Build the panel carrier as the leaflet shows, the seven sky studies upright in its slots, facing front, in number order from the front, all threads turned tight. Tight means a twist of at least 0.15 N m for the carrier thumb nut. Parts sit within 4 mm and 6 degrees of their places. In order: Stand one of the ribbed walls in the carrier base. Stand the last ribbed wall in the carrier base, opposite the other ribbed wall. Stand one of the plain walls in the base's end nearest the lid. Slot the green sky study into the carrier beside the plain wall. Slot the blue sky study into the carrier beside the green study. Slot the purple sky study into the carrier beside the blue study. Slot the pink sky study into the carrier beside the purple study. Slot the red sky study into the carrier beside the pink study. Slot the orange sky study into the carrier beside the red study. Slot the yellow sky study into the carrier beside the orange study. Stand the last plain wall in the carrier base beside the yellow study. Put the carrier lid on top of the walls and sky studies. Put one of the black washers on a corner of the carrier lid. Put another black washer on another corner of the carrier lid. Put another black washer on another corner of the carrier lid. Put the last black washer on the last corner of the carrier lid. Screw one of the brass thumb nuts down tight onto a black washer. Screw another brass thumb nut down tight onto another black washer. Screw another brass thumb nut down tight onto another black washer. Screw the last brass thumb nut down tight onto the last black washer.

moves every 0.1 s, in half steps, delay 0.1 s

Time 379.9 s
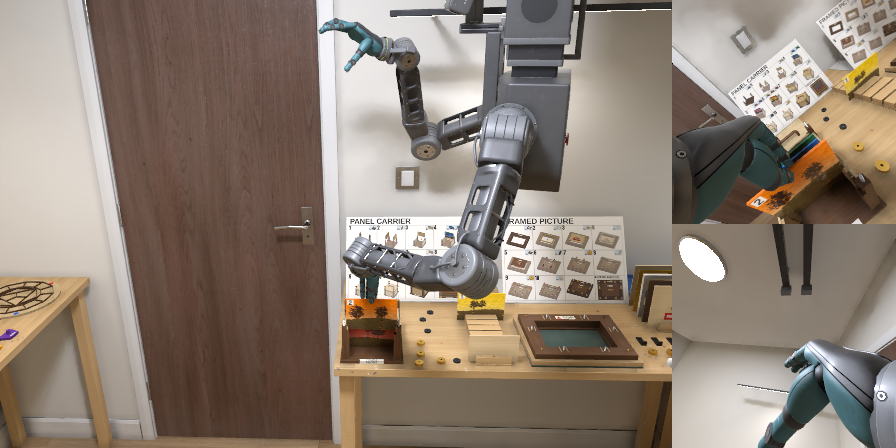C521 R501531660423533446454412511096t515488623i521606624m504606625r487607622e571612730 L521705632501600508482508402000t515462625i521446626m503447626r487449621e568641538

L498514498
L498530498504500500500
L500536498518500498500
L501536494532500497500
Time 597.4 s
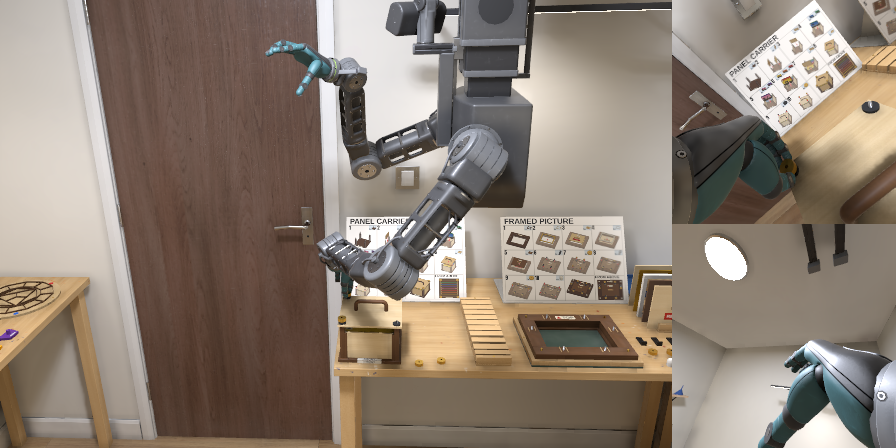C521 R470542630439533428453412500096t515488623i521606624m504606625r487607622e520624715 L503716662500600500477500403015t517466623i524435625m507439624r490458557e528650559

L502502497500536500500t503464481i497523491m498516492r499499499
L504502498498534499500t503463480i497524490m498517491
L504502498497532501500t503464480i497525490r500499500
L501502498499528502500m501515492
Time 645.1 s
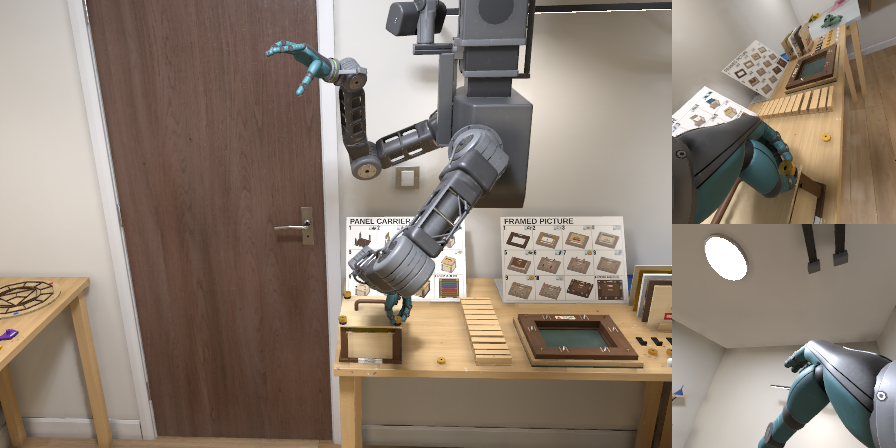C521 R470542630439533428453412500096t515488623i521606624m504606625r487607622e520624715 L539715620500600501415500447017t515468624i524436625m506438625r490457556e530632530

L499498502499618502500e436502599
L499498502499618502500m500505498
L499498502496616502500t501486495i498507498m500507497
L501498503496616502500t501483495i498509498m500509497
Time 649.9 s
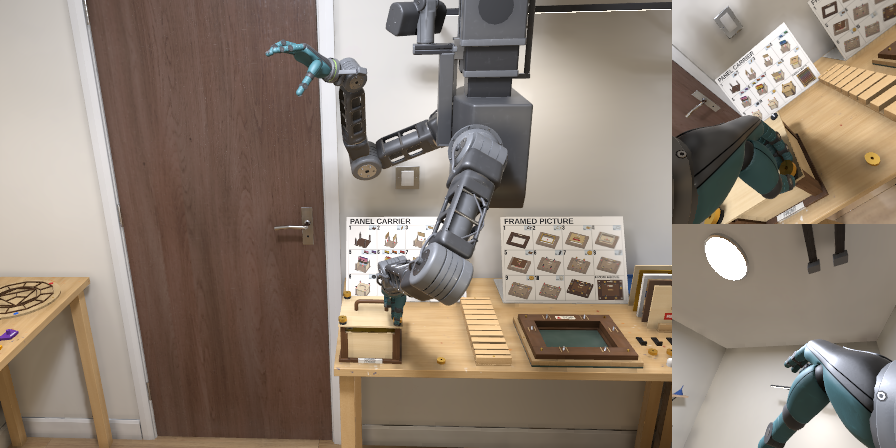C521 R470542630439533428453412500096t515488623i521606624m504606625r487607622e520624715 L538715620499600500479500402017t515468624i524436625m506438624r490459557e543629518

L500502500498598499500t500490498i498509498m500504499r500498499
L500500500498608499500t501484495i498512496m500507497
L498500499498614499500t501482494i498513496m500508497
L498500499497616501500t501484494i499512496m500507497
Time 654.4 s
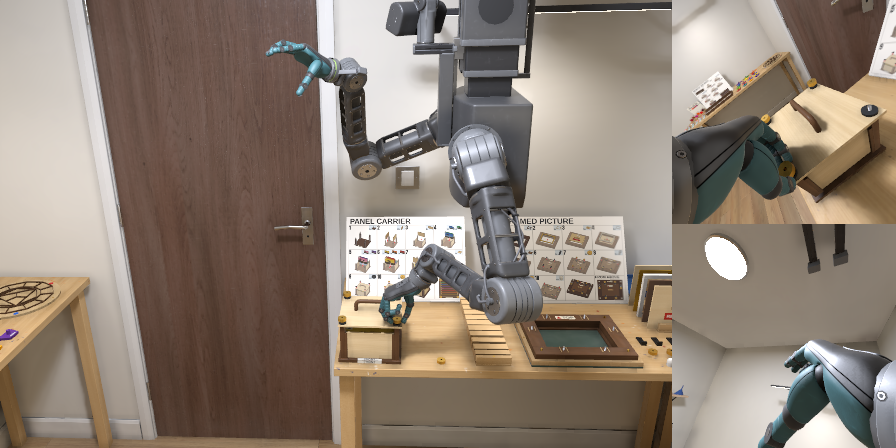C521 R470542630439533428453412500096t515488623i521606624m504606625r487607622e520624715 L539715620500600501596500471020t515471625i524436626m506437626r490460566e587651526

L500500500499610502500t500483495i499508497m499506497r500500497
L500500500500602500500t499486496i499507498m500505498
L498500499500594500500t498489497i499506498m500504498r500500497
L497500501500588500500r500500497
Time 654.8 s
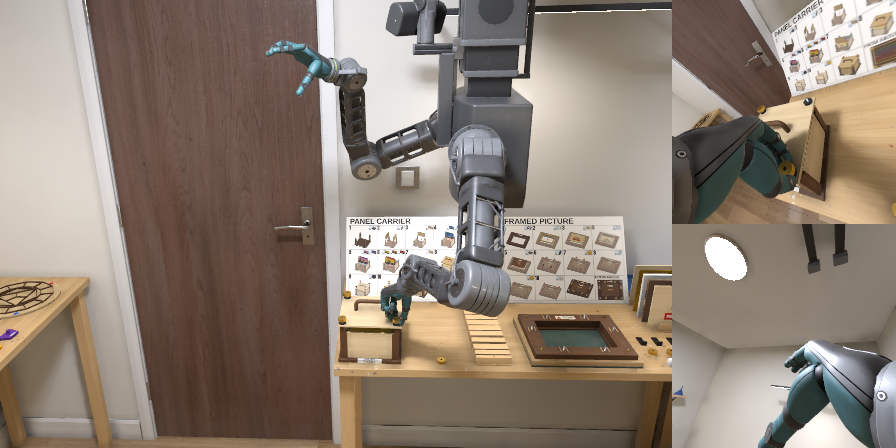C521 R470542630439533428453412500096t515488623i521606624m504606625r487607622e520624715 L539715620499600500548500412017t516469624i524437625m506438625r490460563e565638514

L497500501500584500500t498491497i499505498
L497498501498584499500m500503499r500500497
L497500501498584499500
L497500501498586499500t498489497i499507498m500505498r500499497
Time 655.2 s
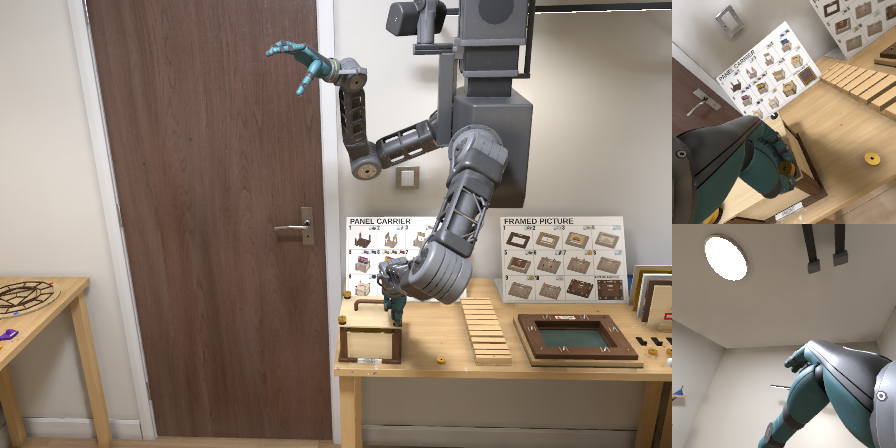C521 R470542630439533428453412500096t515488623i521606624m504606625r487607622e520624715 L539715620499600500488500401017t515469624i524437625m506437625r490460560e546629516

L497498501498592499500t499485495i498509497m500507497
L496498502498604499500t499484495i498510497m500508497
L498498503500614500500r500499499
L498498503500616500500
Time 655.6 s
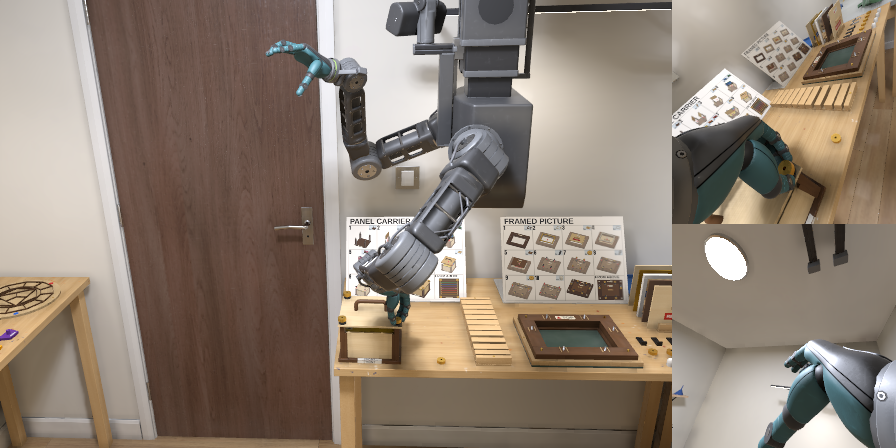C521 R470542630439533428453412500096t515488623i521606624m504606625r487607622e520624715 L538715620500600500422500437016t515468624i524437625m506437625r490459557e528629530

L498498503497616501500r499499499
L499498504497616501500e437502605
L499498504497616501500t499486496i499509498r500499499
L499498504499616502500
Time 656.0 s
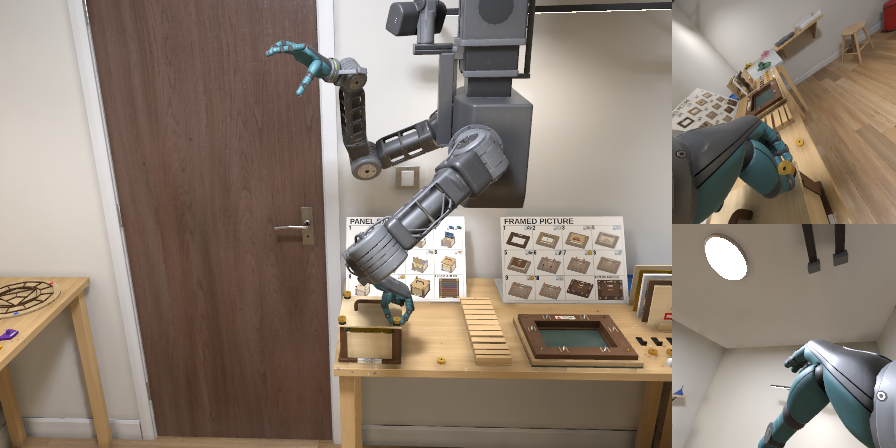C521 R470542630439533428453412500096t515488623i521606624m504606625r487607622e520623715 L538715620500600501400500505016t515468624i524437625m506437625r489458556e518630544

L499498504499618502500t499488496i498508498m500507497
L499498504496618502500t498489497i498506498m500505498e466486597
L499498504496592502500t498491497i498505498m500504498
L501498503499546502500t498493498i499504499m500504499
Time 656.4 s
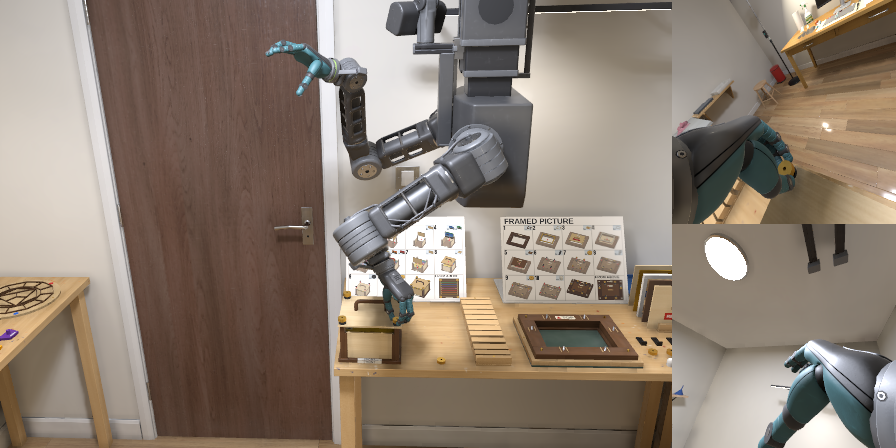C521 R470542630439533428453412500096t515488623i521606624m504606625r487607622e520624715 L538715620500600500444500583017t514468624i524437626m506436625r490457555e509628567

L501498503500514500500t499494498i499506498
L501498503t500492498m500506498
hold
Lt500496499i499503499m500503499
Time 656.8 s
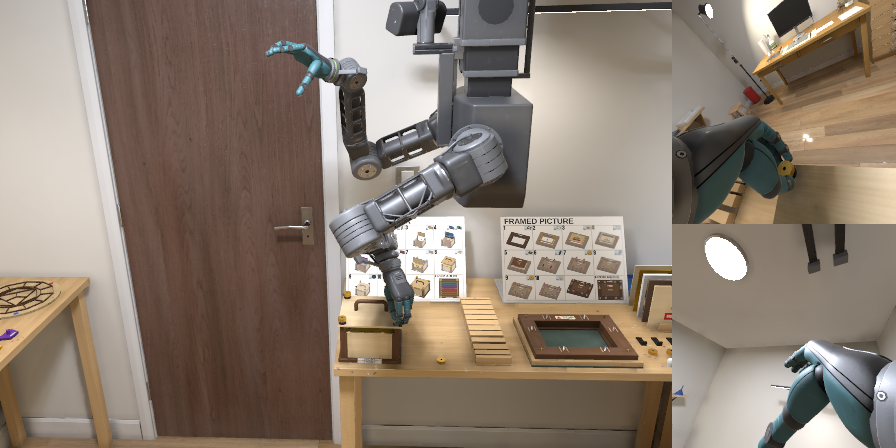C521 R470542630439533428453412500096t515488623i521606624m504606625r487607622e520623715 L538715620500600500454500589018t513469624i524437625m507436625r490457555e509628569

L501496503t499500500i500499500m500499500
L501496503500474500500t500502500i500498500m500497500
L500496500500430500500t500504500i500496500m500496500
L499498497501398498500t500505500m500497500e524510422
L499500497501388498500t500504500m500498500r500500501
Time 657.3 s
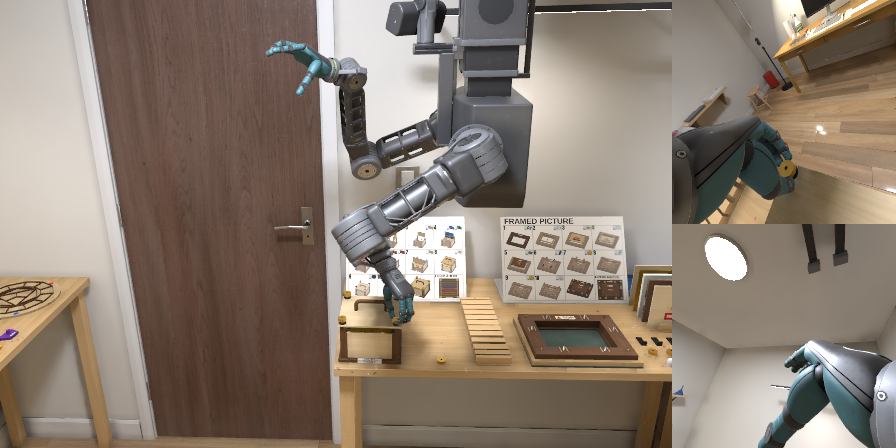C521 R470542630439533428453412500096t515488623i521606624m504606625r487607622e520623715 L538715620500600500428500569024t513471624i524433625m507432625r490457555e510629564

L499502497501386498500t501503500r500502505
L499502497503386499500r500501505
L499500497503386499500t502501500r500501505e553494400
L501500498503386499500r500501505
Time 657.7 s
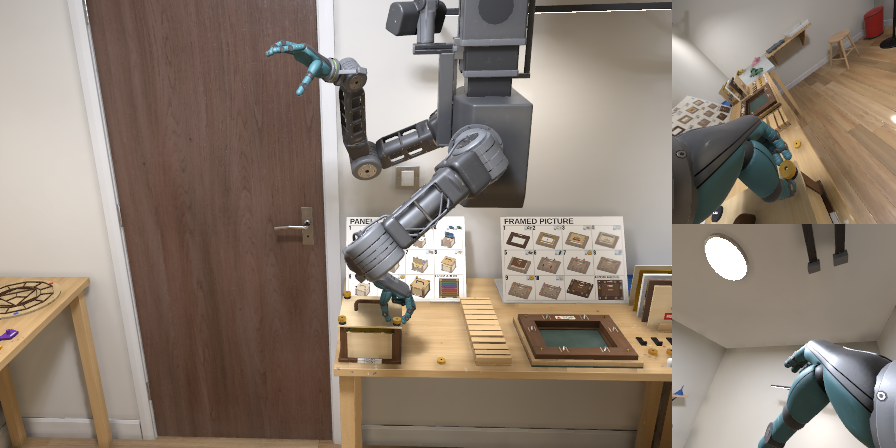C521 R470542630439533428453412500096t515488623i521606624m504606625r487607622e520624715 L538715620500600500402500482029t514475624i524432625m507431625r490458560e521630539

L501502498503386499500r500501505
L502502497503386499500r500501504
L502500497503394499500
L503500499503408499500
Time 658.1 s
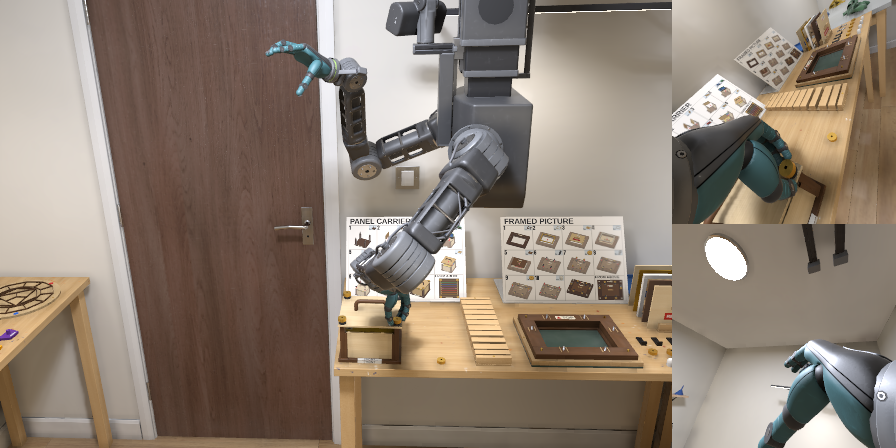C521 R470542630439533428453412500096t515488623i521606624m504606625r487607622e520624715 L538715619500600499438499421029t515475624i524432625m507431625r490460566e532629526

L503500502503416499500
L504500501503420499500
L504500501503422499500
L504500501502422501500
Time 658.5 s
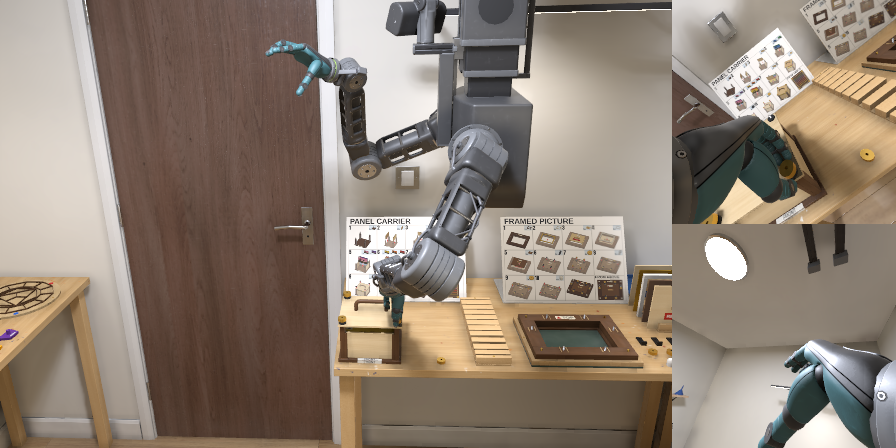C521 R470542630439533428453412500096t515488623i521606624m504606625r487607622e520623715 L538715619501600500502500400029t515475624i524432625m507431625r490460566e549630515

L503500502502418501500
L503502502502412501500
L501500503502404501500e593554516
L501498503499396502500
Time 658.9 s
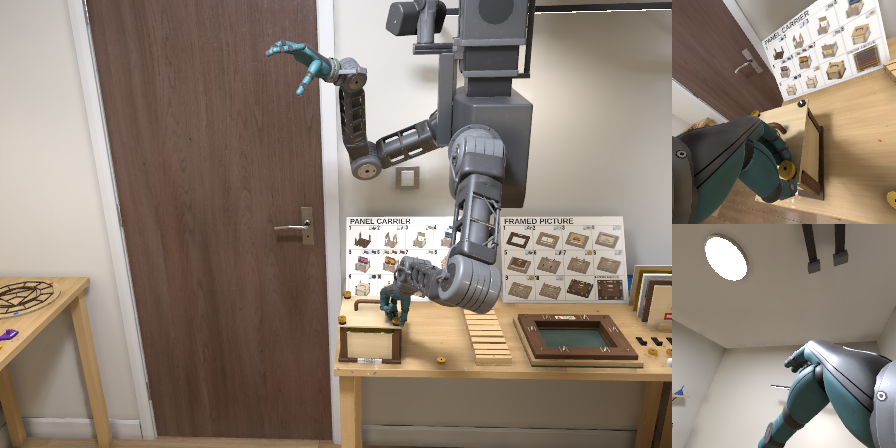C521 R470542630439533428453412500096t515488623i521606624m504606625r487607622e520624715 L539715620501600501561500421029t515475624i524432625m507431625r490460566e568639515

L499498502499388502500t500496500i500505500m500505500
L501500503501384503500e603578579
L502500501499402502500t500496500i500505500m500506500
L502498501499446502500t500499500i499501500m500501500
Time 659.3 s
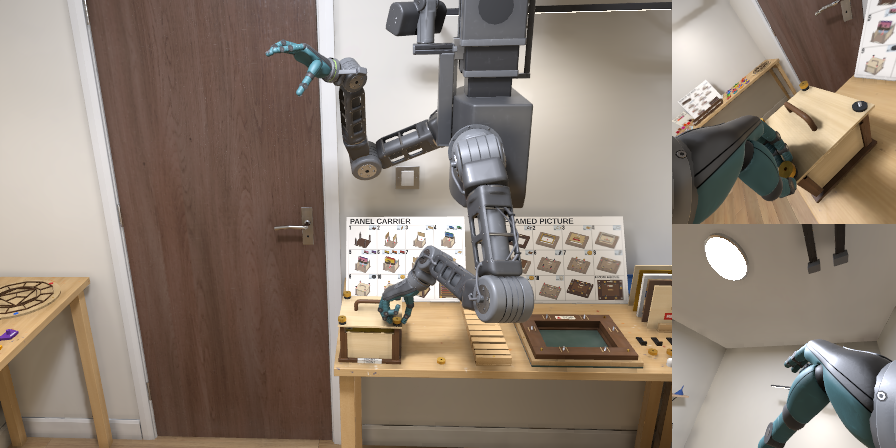C521 R470542630439533428452412499096t515488623i521606624m504606625r487607622e520623715 L539715620501600501598500479022t515472624i524436626m507435626r490460566e583650524

L500498500499500502500t501490497i499506498m499505498r500500499
L498500499499558502500t503478492i498511496m499511495r500500497
L500502500499596502500t503475490i498513495m499512494
L500500500499612502500t503474490i498513495m500511495r500500497e399426427
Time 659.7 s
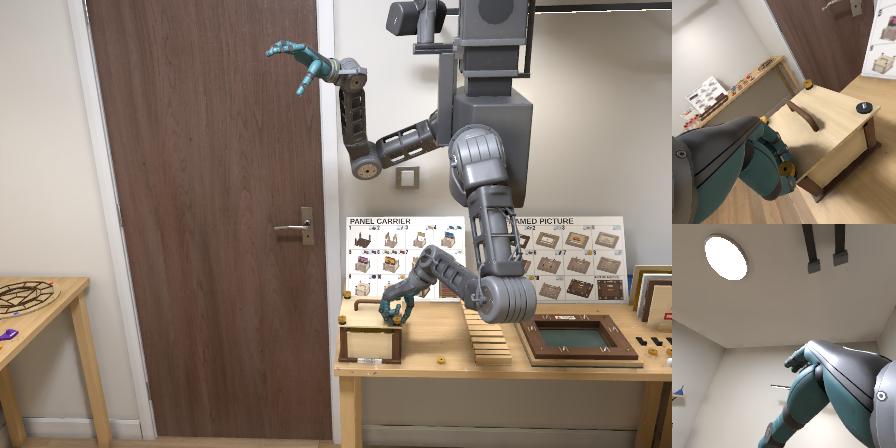C521 R470542630439533428453412500096t515488623i521606624m504606625r487607622e520624715 L539716620500600501594500466016t516469623i524437625m506439625r490460564e585652526

L500500500499610502500t502474490i498514495r500500497
L500500500500602500500t502475490
L502500501500594500500t501478492i498513496m499509496r500500497
L500500500500588500500t501480493i498512497m499508497
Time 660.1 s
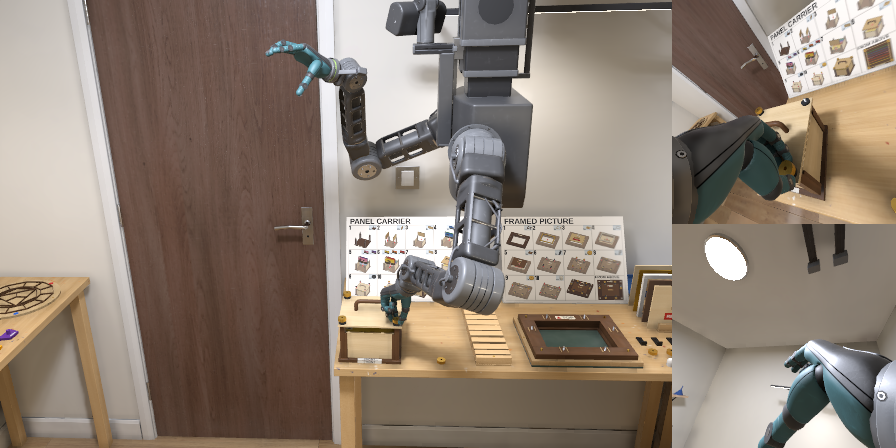C521 R470542630439533428453412500096t515488623i521606624m504606625r487607622e520624715 L539716620499600500537500407016t515469623i524437625m506439624r490460560e560635514

L500500500500584500500t501482494i498511497r500499497
L500500500498582499500t500483494i498510496m500507497
L499500502498584499500t500486496i499509497m500506498r500499498
L498500499498586499500t500487496r500499498
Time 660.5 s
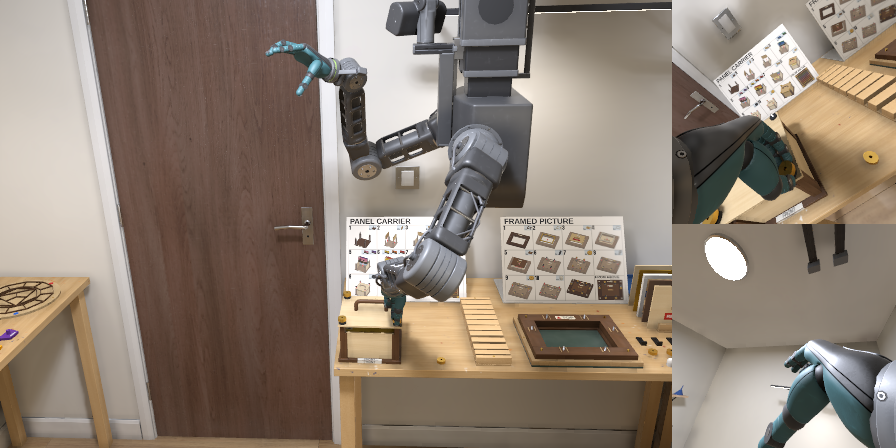C521 R470542630439533428453412500096t515488623i521606624m504606625r487607622e520624715 L538715620499600500486500401016t515469623i523437625m506438625r490459557e546629515

L498500499498590499500t500485495m500506497
L497500501497600501500r500499499
L499500502497610501500
L499498502498616499500t500485495i498511497m500508497
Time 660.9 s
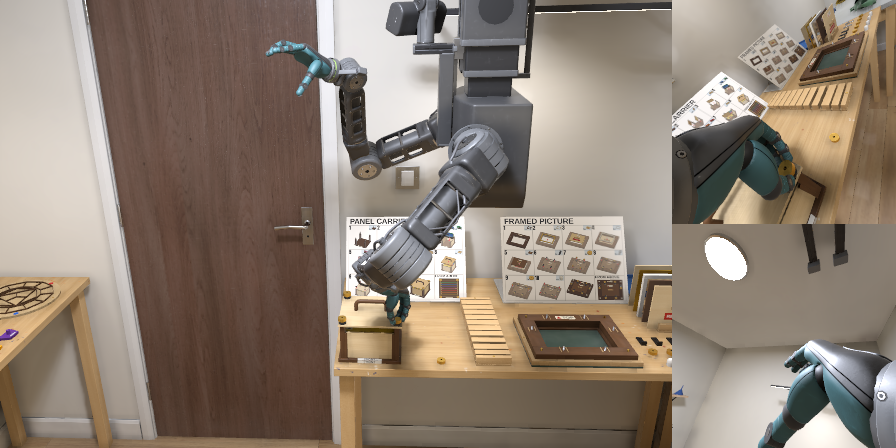C521 R470542630439533428453412500096t515488623i521606624m504606625r487607622e520624715 L538715620499600500427500432016t515468623i524437625m506438625r490458556e530626525

L499498502498618499500t500484495
L499498502497618501500
L499498502499616502500
L499498502499616502500t501485495i498510497m500507497e452494603
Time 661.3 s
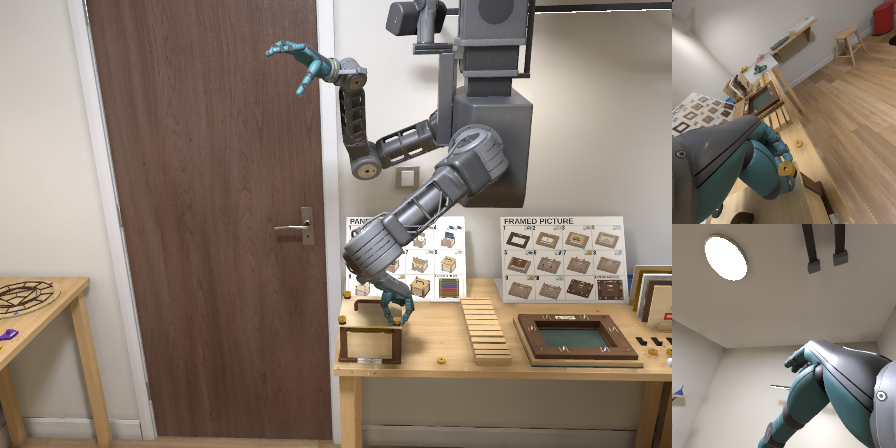C521 R470542630439533428453412500096t515488623i521606624m504606625r487607622e520623715 L538715620500600501402500519016t514469623i524437625m506438625r490457556e515629549

L501498503496616502500
L499498504496616502500t501486496i498509497m500506497
L499498504499602502500
L499498502499562502500i499509497
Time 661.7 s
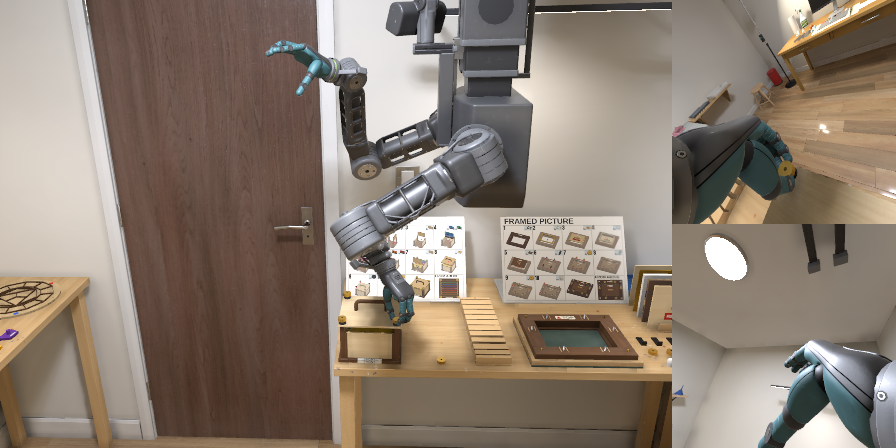C521 R470542630439533428453412500096t515488623i521606624m504606625r487607622e520623715 L538715620500600501445500584017t514469624i523437625m506438625r490457556e508627567

L499498502
Lt501485495m500507497
hold
Lt501490497i499506498m500505498
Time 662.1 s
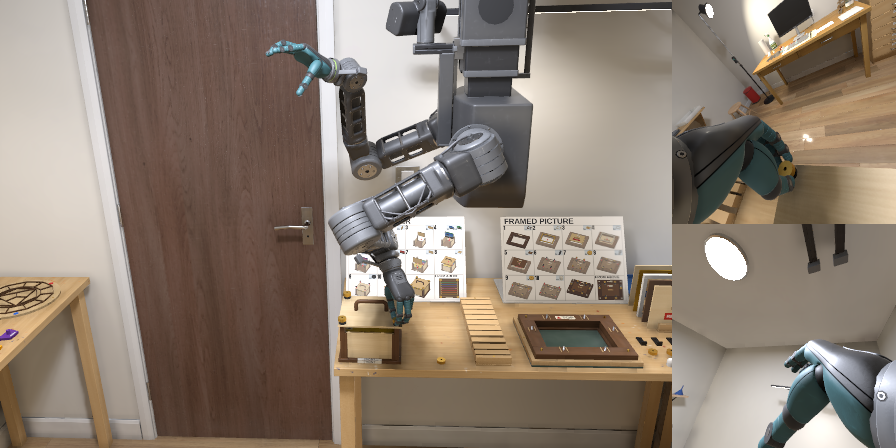C521 R470542630439533428453412500096t515488623i521606624m504606625r487607622e520624715 L538715620500600500454500589017t514469624i524437625m506438625r490457556e508627570

Lt500498500i500502500m500501500
L498496503500486500500t500502500i500499500m500498500
L497496501500446500500t500504500i500497500m500497500e506502463
L497498501503408499500i500497500m500497500
L497500498503390499500
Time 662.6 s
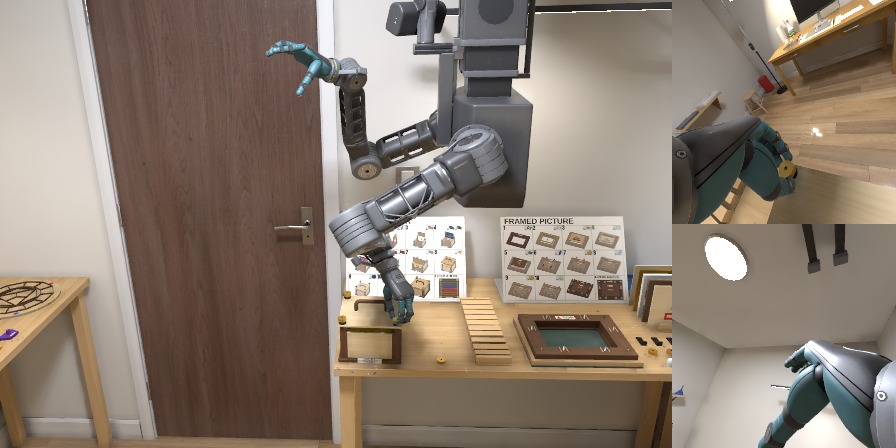C521 R470542630439533428453412500096t515488623i521606624m504606625r487607622e520624715 L538715620500600500432500574023t514472624i524434626m506434625r490457556e508627566

L499500497501388498500i500499500m500500499e536506404
L499500497501388498500
L501500498501388498500i499499499r500501502
L502502497503388499500r500501504e557496401
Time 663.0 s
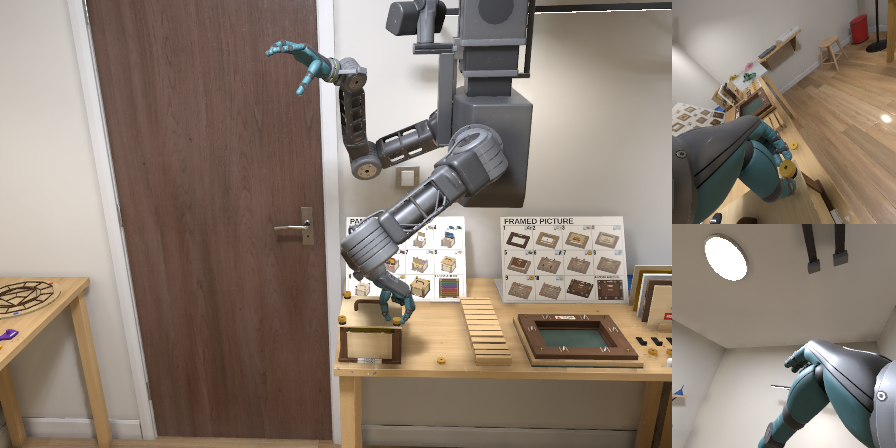C521 R470542630439533428453412500096t515488623i521606624m504606625r487607622e520623715 L538715620500600500400500500026t514473624i524433626m506433625r490457556e515628547

L501502498503388499500i500499500
L501502498503388499500t501501500m500499500r500501503
L504500498503392499500m500499501r500501504
L504500498504402501500t501501501r500501505
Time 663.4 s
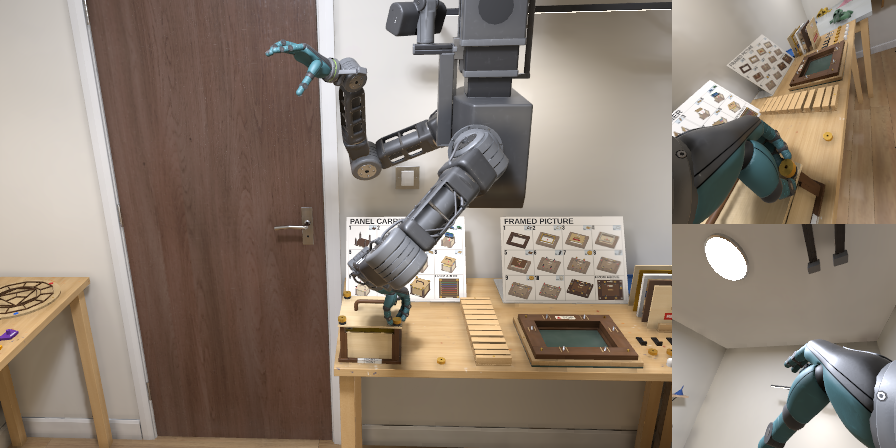C521 R470542630439533428453412500096t515488623i521606624m504606625r487607622e520624715 L538715619500600499439499421027t515474624i524432625m506432625r490459561e532627524

L503500499504414501500
L503500502503420499500r500500503
L505500503503422499500
L506500502502424501500
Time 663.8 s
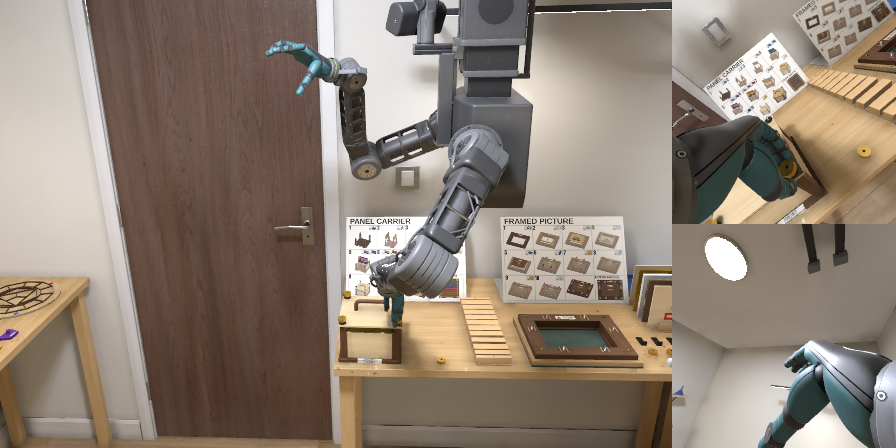C521 R470542630439533428453412500096t515488623i521606624m504606625r487607622e520624715 L538715619501600500496500400028t515474625i524432625m506432625r490460565e546629515

L506500502502422501500
L503500502500416500500
L501500503500412500500t500494500i500505500m500505500e587548508
L499500502501402503500
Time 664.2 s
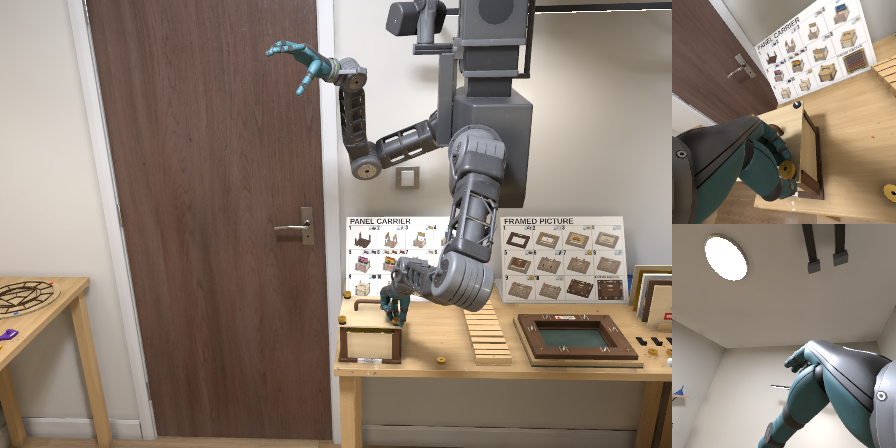C521 R470542630439533428453412499096t515488623i521606624m504606625r487607622e520624715 L539715619502600500546499411028t515474625i524432625m506432625r490459566e559635513

L499500502501398503500i500505500m500505500e591566540
L502500504501428503500t501492498i499503499m500503499
L499498502498476503500t502487495i498506498m500505497r500500497
L498500499498534503500i499505498
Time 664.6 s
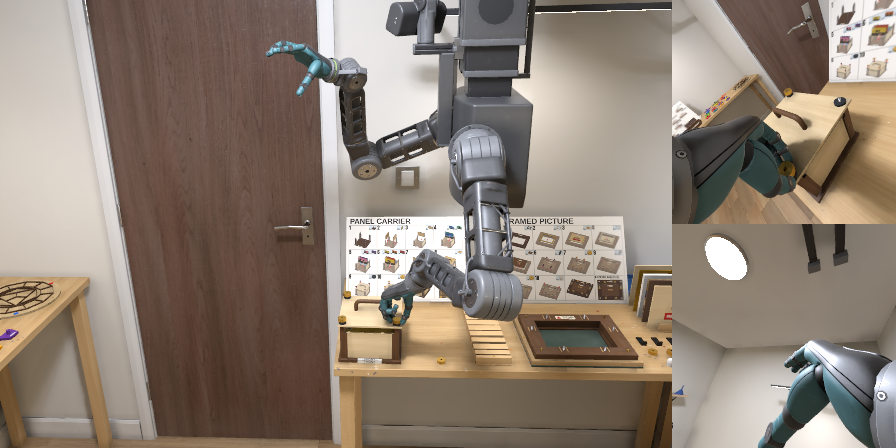C521 R470542630439533428453412499096t515488623i521606624m504606625r487607622e520624715 L539716620500600501587500450018t515469624i524436625m506437625r490459565e576646520

L497500501499578502500t502488496r500500497
L497498501499594502500t501484495i499507498m500506498r500500497
L499498502499594502500t501477491i498511496m500510496
L499498502500590500500t501475491i498512496r500500497
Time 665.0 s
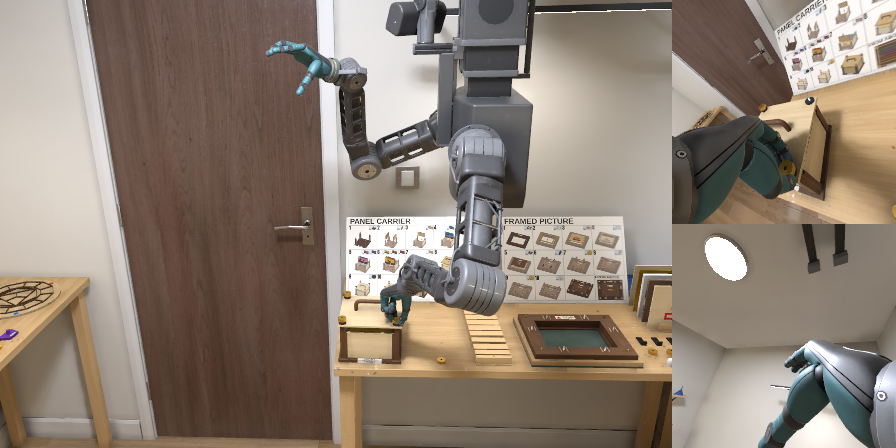C521 R470542630439533428453412500096t515488623i521606624m504606625r487607622e520624715 L539716619500600500550500414016t516468624i524437625m506438624r490459561e566638515

L499498502500584500500i498513496m500511496r500499497
L499498502500582500500i498512496
L499498502500582500500t500478492m499510496r500499498
L499498502498580499500t500481493i498509497m499508496r500499498
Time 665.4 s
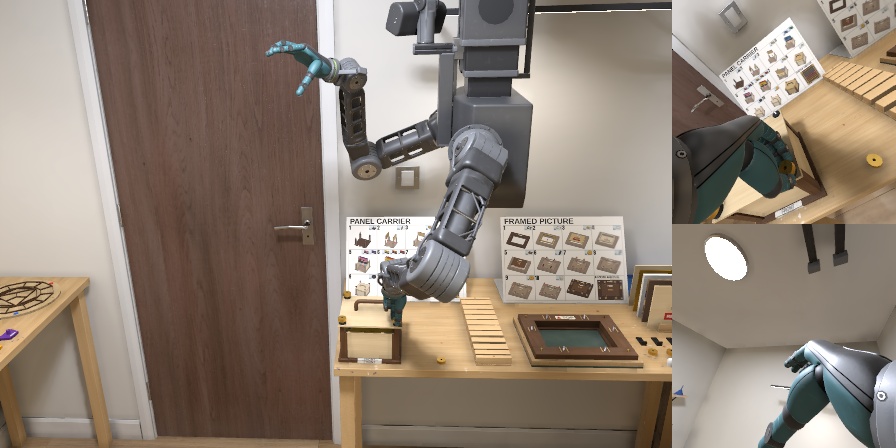C521 R470542630439533428453412500096t515488623i521606624m504606625r487607622e520624715 L538716619499600500492500400015t516467624i524437625m506438625r490458558e548629515

L499498502498584499500t501473488i497514495m499512494
L499498502498596499500t503461480i496521492m500518491
L499498502500584500500t503461479i497522491m500518491
L499496502500548500500t503461479i497523491m500519491r500499500
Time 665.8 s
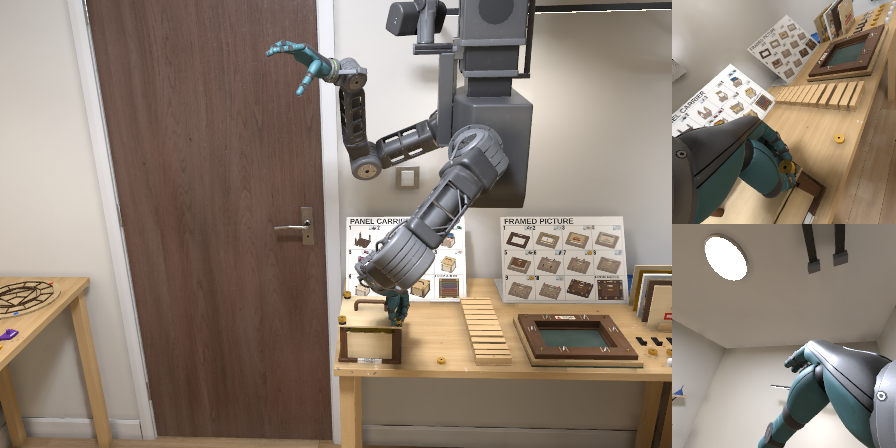C521 R470542630439533428453412500096t515488623i521606624m504606625r487607622e520624715 L538716620500600500435500424014t516466624i523436625m506438624r490458556e531626524

hold
Li494521491m499519490
Lt502463481i494519492m499519491r500500499
Lt502465482m500517491
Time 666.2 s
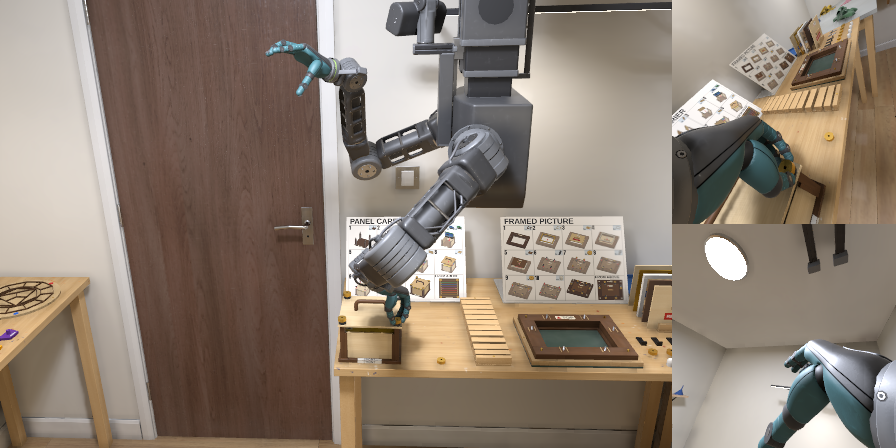C521 R470542630439533428453412500096t515488623i521606624m504606625r487607622e520624715 L538715619500600500426500432013t515466624i524438625m504439624r490457556e528626527

L499498502500502500500t502466483i497519492m501516492
L499498502500508500500t502467484i497518493
L499498502500516500500m500516492
L499500502500524500500t501468485m501515493
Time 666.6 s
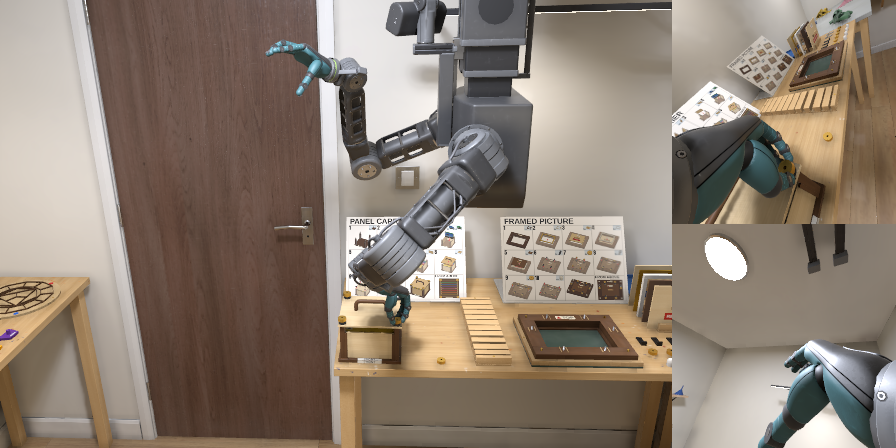C521 R470542630439533428453412500096t515488623i521606624m504606625r487607622e520624715 L538715620500600500424500435013t516466624i525438625m504439624r490457555e527626528

L499500502500532500500e475498527
L499500502499538502500
L499500502499538502500
L500500500500530500500t500469485m501514493
